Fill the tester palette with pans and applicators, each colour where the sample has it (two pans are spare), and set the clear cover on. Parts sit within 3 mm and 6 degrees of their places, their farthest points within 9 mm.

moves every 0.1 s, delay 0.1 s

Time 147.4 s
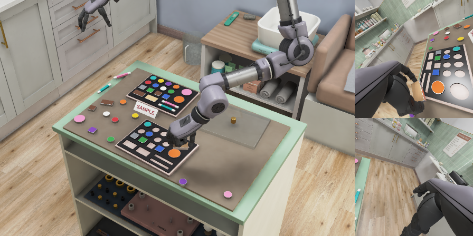C541 R412754696500600500404500471096t515488623i526605624m505606625r484606622l460602603e515710713 L498777536500600500600500499031t515485625i523423626m505455564r488458558l473461553e594705569

L460502517500520500500
L459504517500520500500
L460507517500520500500
L460511517500520500500
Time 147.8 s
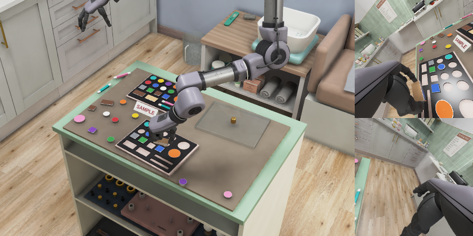C541 R412754696500600500404500471096t515488623i526605624m505606625r484606622l460602603e515710713 L483778542500600500597500475031t515485625i523423626m505455564r488458558l473461553e574709572

L461520516500519500500
L466528514500516500500
L479530510500510500500
L492528505
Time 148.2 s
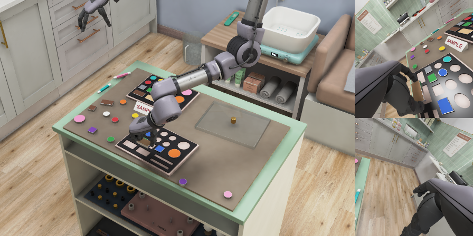C541 R412754696500600500404500471096t515488623i526605624m505606625r484606622l460602603e515710713 L469788548500600500589501454031t515485625i523423626m505455564r488458558l473461553e552707574

L500521501500501500500
L500513500
L499506499
L500504500
